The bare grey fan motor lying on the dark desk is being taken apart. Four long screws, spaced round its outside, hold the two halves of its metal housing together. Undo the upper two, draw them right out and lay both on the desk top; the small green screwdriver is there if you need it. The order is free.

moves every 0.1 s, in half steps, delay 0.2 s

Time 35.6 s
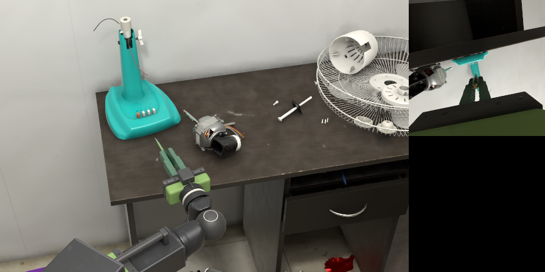C543 R470810566457499590410500457011e479811490

hold
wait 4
R511500498504498492500
R522498497510498482500
R537498495516494470500
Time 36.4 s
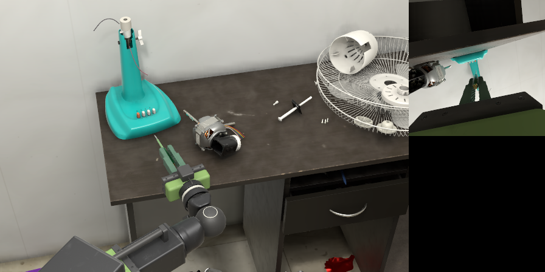C543 R470810566457500590410501457011e479810490

R549498494520492461500
R561500494526490452500
R569500493530490444500
R577500490534488439500
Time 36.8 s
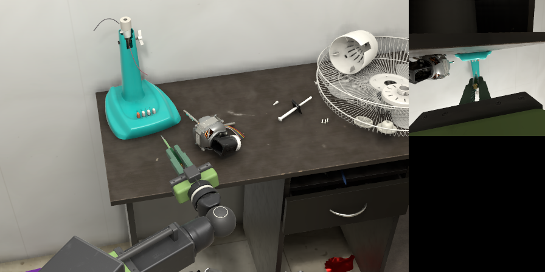C543 R477809565454499589413521455011e487810491

R582500490537488435500
R584500490538488434500
R585500492541488435500
R584502493541488435500
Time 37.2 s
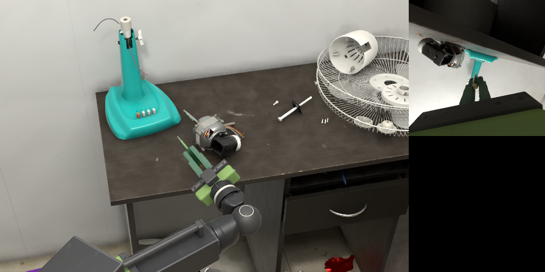C543 R489809563448500585429556457011e503810493

R580502495540488438500
R571502499538490441500
R558504505534492449500
R535504517525492462500
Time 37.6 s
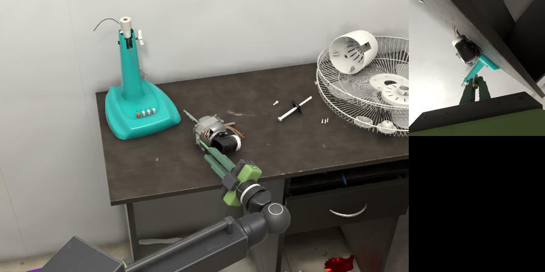C543 R502810562443500582455584469011e518810495

R513504527517494475500
R499504527
hold
hold
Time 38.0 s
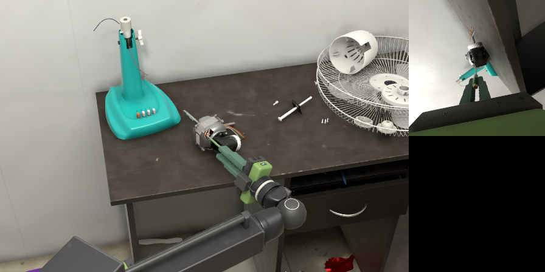C543 R506810565440501580472593478011e524810499

hold
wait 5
R497498502
R493498504
R492496505
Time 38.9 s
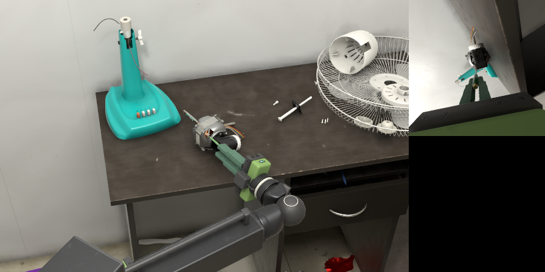C543 R505811566440501580473594478011e524810500

R494498506502500499500
R496498505
R496500505
hold
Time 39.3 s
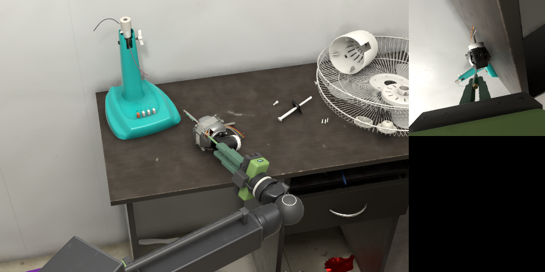C543 R504810567440501580473594479011e523810501

hold
hold
R498502501
hold
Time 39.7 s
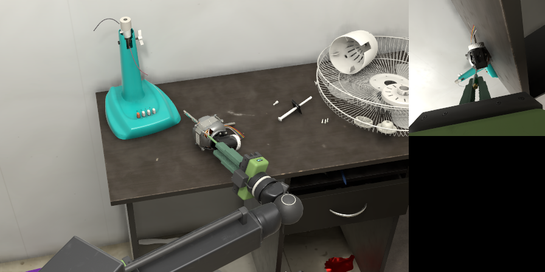C543 R504810567440501580473594479011e523810501

hold
R497504499499498498500
hold
R497504499501498497500
R497504499501500494500
R496504501503498493500
R497504499505498489500
R497504502508498487500
R498504501511498483500
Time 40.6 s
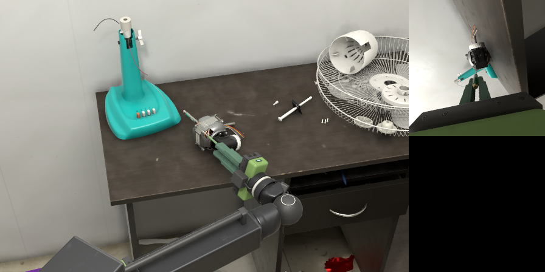C543 R504810567440501580476595481011e523810501

R497504502517498475500
R498506501521498467500
R498506501529498457500
R498506501534498449500
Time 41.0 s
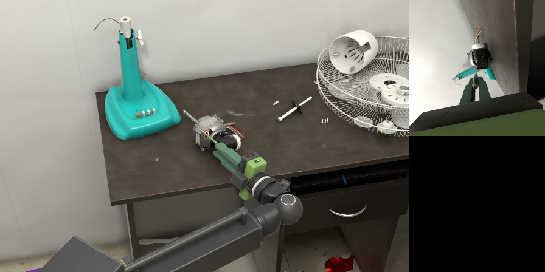C543 R504811567440501580487598489011e523810501

R498508501538498444500
R498508501541498442500
R501508502541498442500
R501508502541498442500
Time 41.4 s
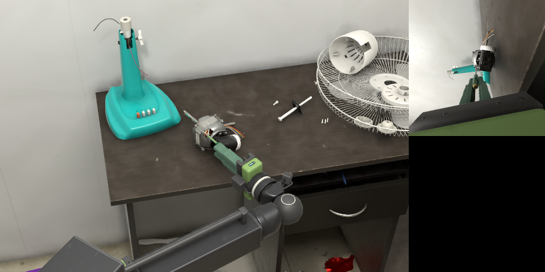C543 R504811567440502580515599508011e523810501

R502508503541496442500
R502506503541496442500
R502506503543496441500
R502504503540498445500
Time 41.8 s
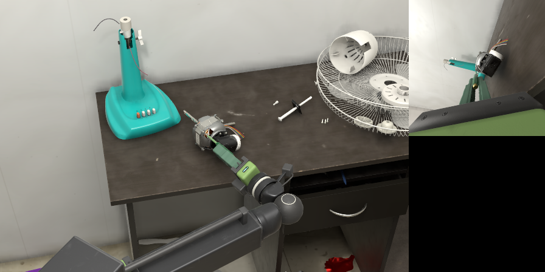C543 R504812568439504579543585529011e523810502

R502504503530498459500
R501502502
R502500499
R504500495
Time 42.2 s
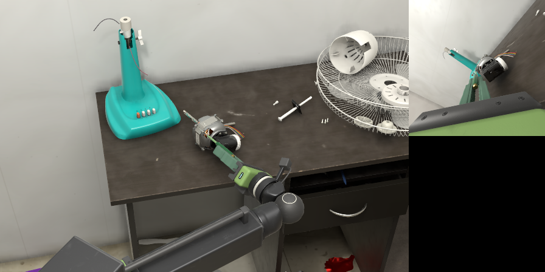C543 R505813568439505579562566543011e524810502

R506500491
R508500490
R506500491
hold
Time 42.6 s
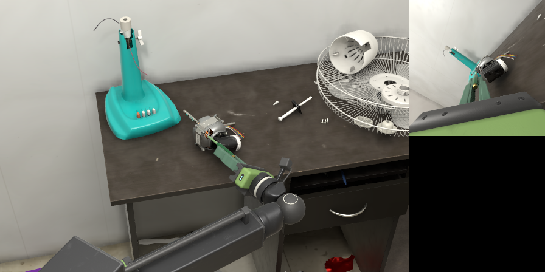C543 R505813567439505579562565544011e525810501

hold
hold
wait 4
R496498505485502522500
R493496507469504544500
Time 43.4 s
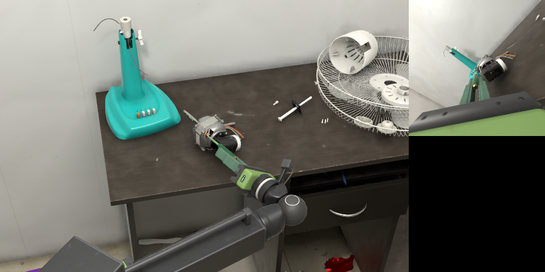C543 R506813566439505579562565544011e525810500

R490494507455504563500
R492492503449504572500
R496492501448502575500
R497492499448502575500
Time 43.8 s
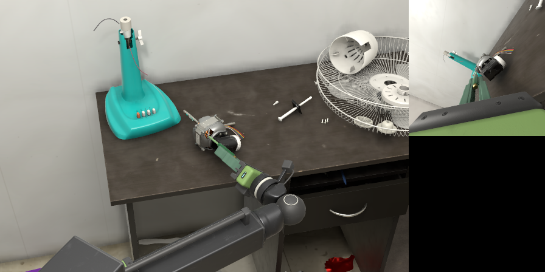C543 R505812567440504580547582532011e524810501

R497492499448502575500
R497492499448502575500
R498492501448502575500
R500494500451502571500
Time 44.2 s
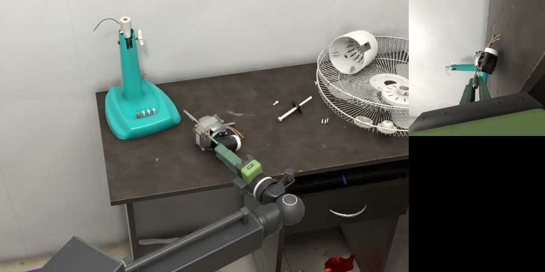C543 R505811567439502579511599505011e524810501

R499496503463500553500
R498498504
R496498505
R496500505498500504500
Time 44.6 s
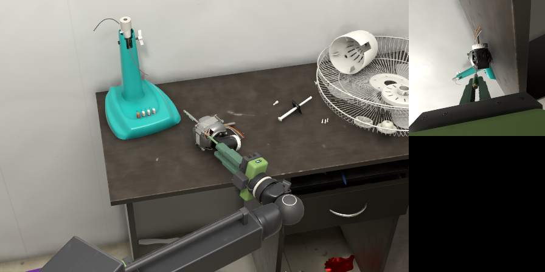C543 R504810567439501580476595481011e524810501

R496500505
R496500505
R496500505
hold
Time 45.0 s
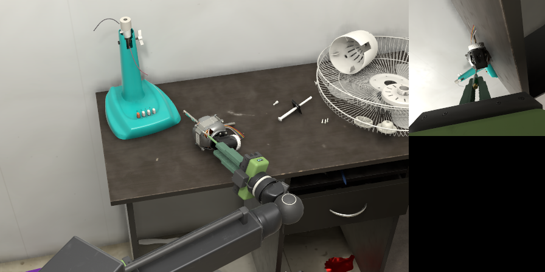C543 R504810568439501580473594479011e523810502

R497502502
hold
R498504501
R497504499499500498500
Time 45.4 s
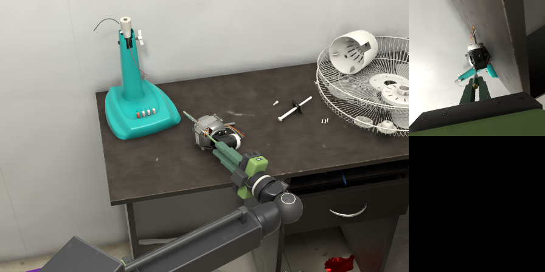C543 R504810568439501580473594479011e523810502

R497506499
hold
R497506499499500496500
R498506501501498494500
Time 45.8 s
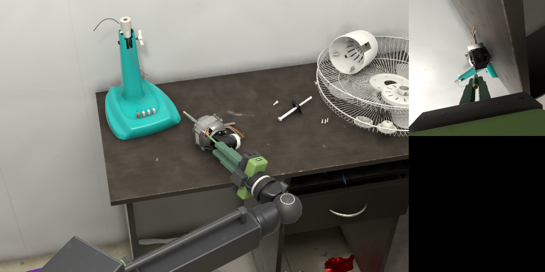C543 R504810568440501580473594479011e522810501

R498506501502498492500
R498506501503498491500
R498506501506498487500
R498506501510498482500
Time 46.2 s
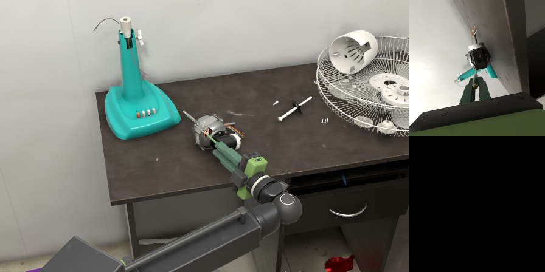C543 R504810568440501580476595481011e522810501

R498506501517498475500
R498508501523498466500
R498508501529498457500
R498508501534498449500
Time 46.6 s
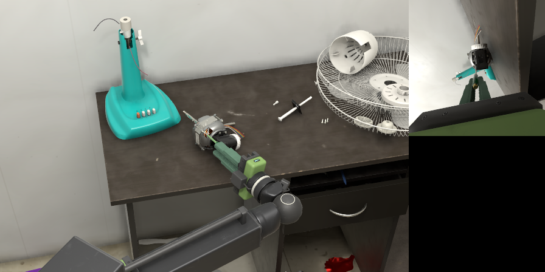C543 R504811568440501580487599489011e523810502

R498510501538498444500
R499510503538498441500
R499510503540498440500
R499508503540498440500
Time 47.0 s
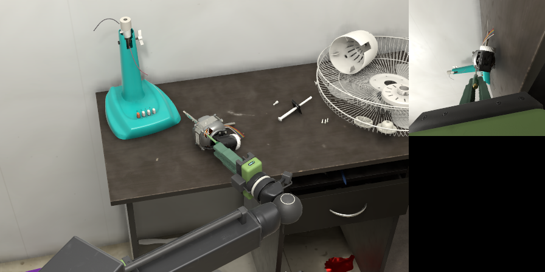C543 R504811568440502580515599508011e523810502

R501508504540498440500
R502508503540496440500
R502508503540496440500
R502508503538496444500
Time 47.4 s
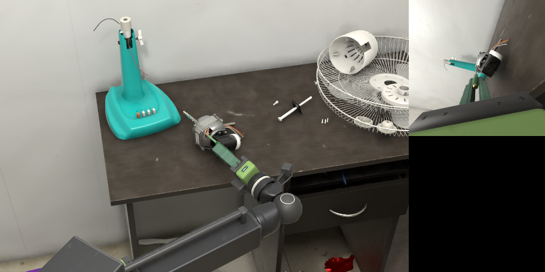C543 R504812568440503580544585529011e523810502

R502506503527498458500
hold
R502504499
R504504495
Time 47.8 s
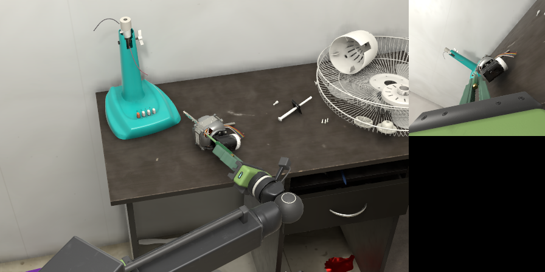C543 R504813568439504580562566543011e523810502

R507504493
R508502490
R506500494500500500500
hold
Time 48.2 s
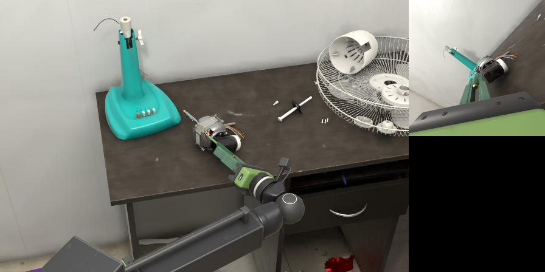C543 R505813567440505580563564544011e524810501

hold
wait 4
R499498498488500518500
R496498498475502535500
R496496498460504555500
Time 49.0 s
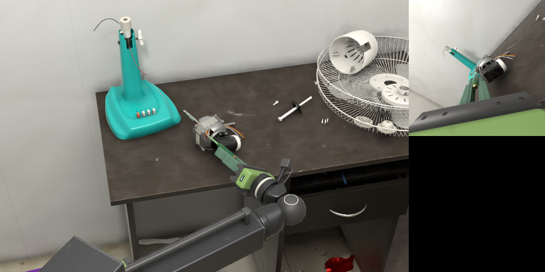C543 R506813567440505580563565544011e525810501

R493494497450504569500
R496492498441504582500
R496492498437504589500
R497490499434504596500
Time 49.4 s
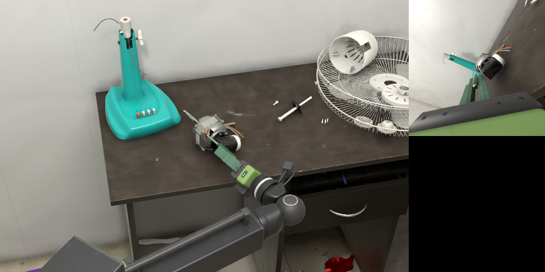C543 R505813566440504580542587527011e524810500

R497490499430502598500
R498490501430502601500
R501490502430502598500
R502490503433502594500
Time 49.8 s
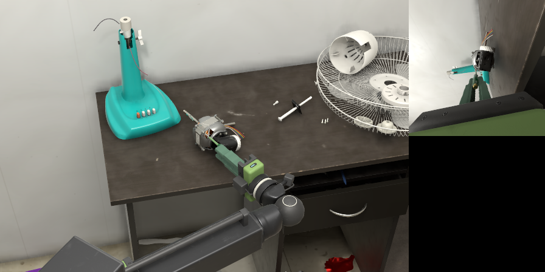C543 R505811566440502580493599492011e524810500

R502492503438502588500
R502492503446500578500
R502494503453500567500
R502496503467500545500
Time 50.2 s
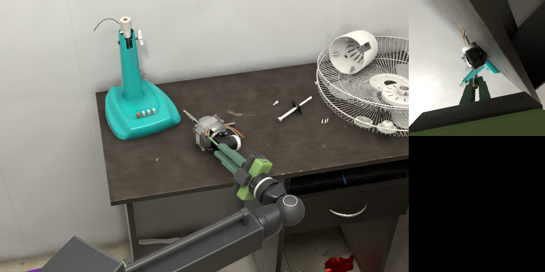C543 R505810567440500580448576460011e524810501

hold
hold
hold
hold
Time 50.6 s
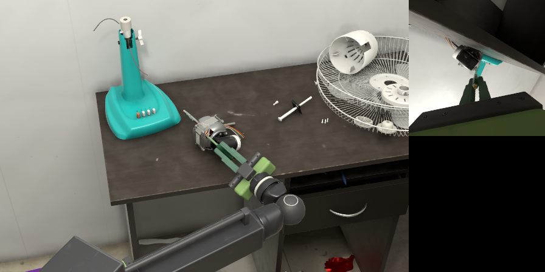C543 R505809567440499580432553449011e524810501

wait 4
R501498502
R501496504501498502500
R499496506
R497498507
R496500505
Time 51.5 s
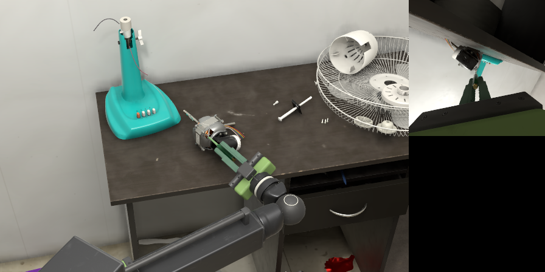C543 R505809567439499580432553449011e525810501

R496500505
hold
hold
R498502501
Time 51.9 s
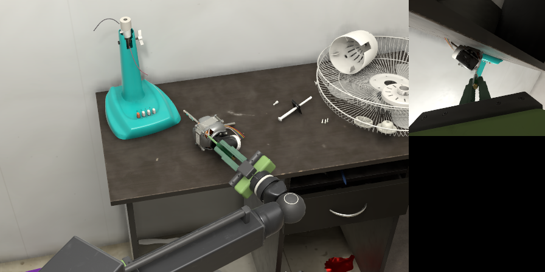C543 R505809568439499579432552449011e524810502

R498502501499500498500
R498504501
hold
hold
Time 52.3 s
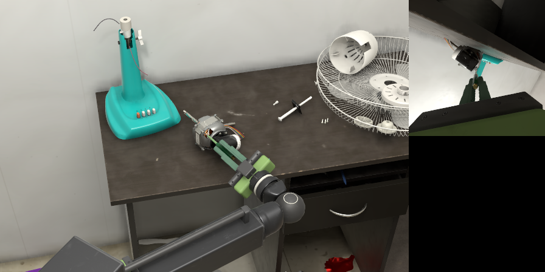C543 R505809568439499579432552449011e524810502

R497502499501500497500
hold
R497504499501500494500
R497502499503500493500
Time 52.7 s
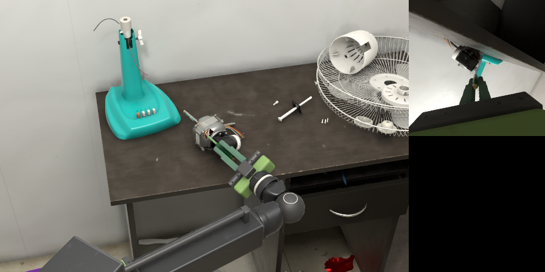C543 R505809568439499580432553449011e524810502

R498502501506500491500
R498502501508498487500
R498502501511498483500
R496502501518498476500
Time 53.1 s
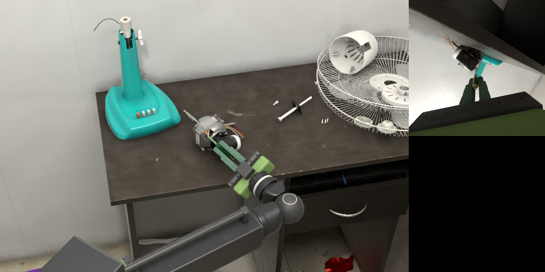C543 R505809568440500580435557451011e524810502

R496502501524500467500
R496504501533500455500
R494504499539500446500
R496506498543498441500
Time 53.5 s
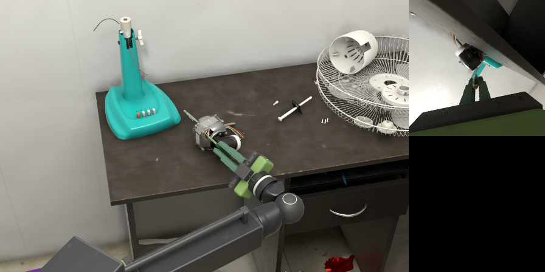C543 R504810568440500580444572458011e523810502

R497506499545498437500
R497506499545498437500
R497506499547498436500
R498506501547498436500
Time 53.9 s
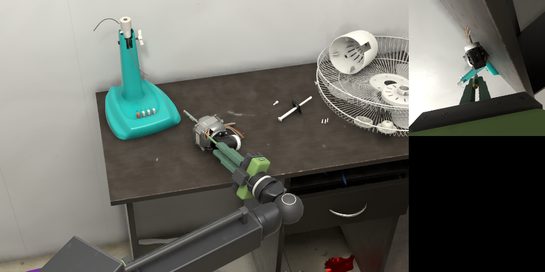C543 R504810568439501579472593477011e523810502

R498506501547498436500
R500506500545498437500
R500506500541498439500
R500504500531500456500
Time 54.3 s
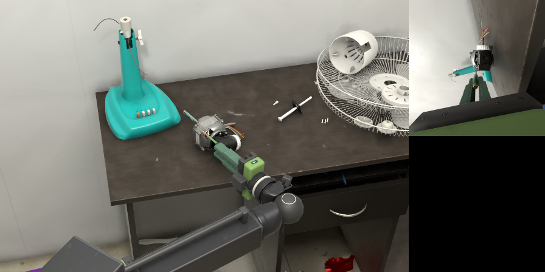C543 R504811568439502579505600501011e523810502

R500502500518500474500
R502502499
R504500495
R507500493
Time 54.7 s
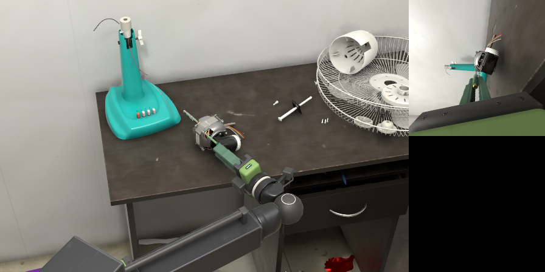C543 R504812567439503580524596514011e523810501

R508500490
R506500491
hold
hold
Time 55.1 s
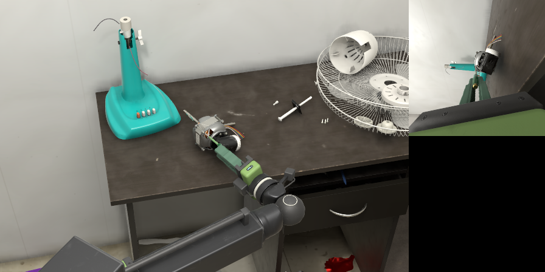C543 R505812566439503580524596515011e524810500

hold
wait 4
R502492499497500509500
R503486498492502520500
R509480499483502535500
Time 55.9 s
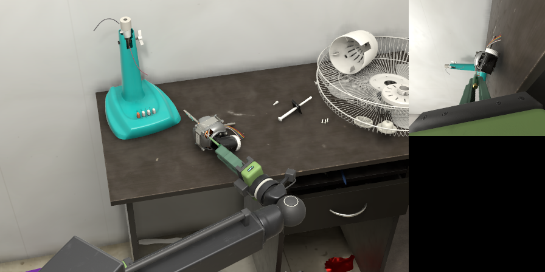C543 R505812566439503579524596514011e524810500

R514478503474502548500
R522480512466500558500
R528484520459498565500
R535488527455498570500
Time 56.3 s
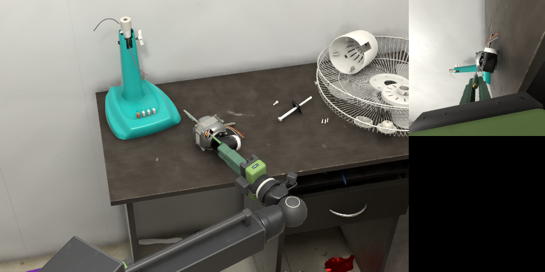C543 R507809566440499580502600503011e526810500

R537490531452498572500
R539492534451498571500
R539494534452498570500
R536498534453498564500
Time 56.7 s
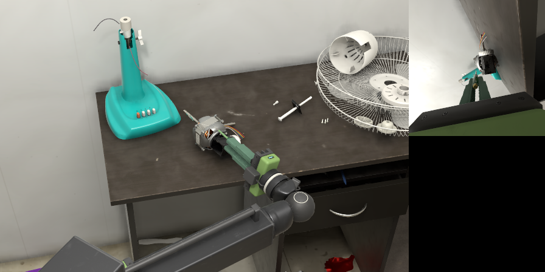C543 R513807570440497580466591478011e532810504

R532502531456498557500
R522510526463498541500
R513516520472500526500
R506516513482500512500
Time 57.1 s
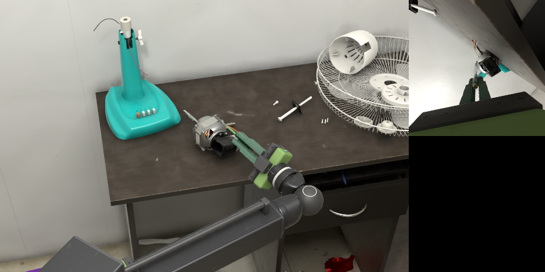C543 R518808575440497580441569458011e537810509

hold
hold
hold
hold
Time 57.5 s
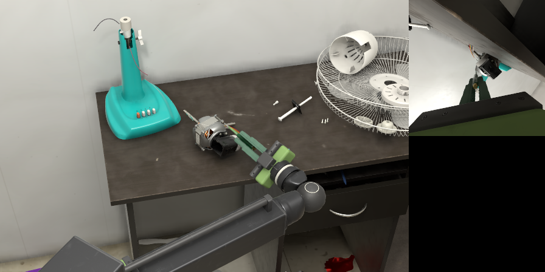C543 R519810577440500580437562453011e538810511

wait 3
R498498504
R497496507501500502500
R496496508
R496498508
hold
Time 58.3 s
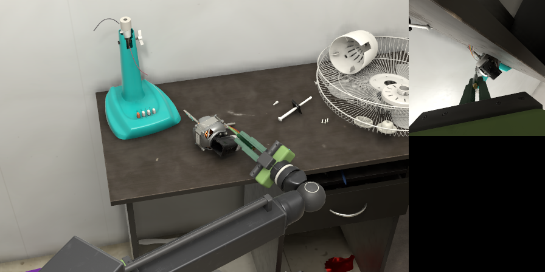C543 R518809577440499580437562453011e537810511

R496500505
hold
hold
R497502502
